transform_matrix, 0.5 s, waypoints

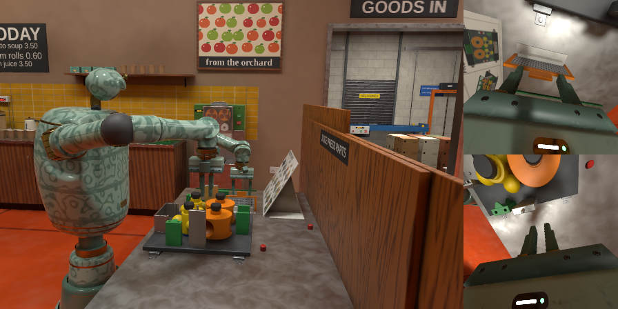R 524 -199 1099, 0 0 -100, 100 -1 0, 16. L 618 301 960, 0 1 -100, -100 1 0, 68. Base. Camera 695 -1275 1418, -8 98 -17, 100 8 2
right matrix: 0.010 1.000 0.003 0.524 1.000 -0.010 -0.003 -0.199 -0.003 0.003 -1.000 1.099; gripper: 0.016
left matrix: -0.006 -1.000 0.002 0.618 -1.000 0.006 0.010 0.301 -0.010 -0.001 -1.000 0.960; gripper: 0.068
base: 0.000 0.000 0.000

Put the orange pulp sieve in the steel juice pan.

right matrix: 0.010 1.000 0.004 0.524 1.000 -0.010 -0.003 -0.199 -0.003 0.004 -1.000 1.100
left matrix: -0.005 -1.000 0.006 0.617 -1.000 0.005 0.012 0.301 -0.013 -0.006 -1.000 0.955; gripper: 0.028
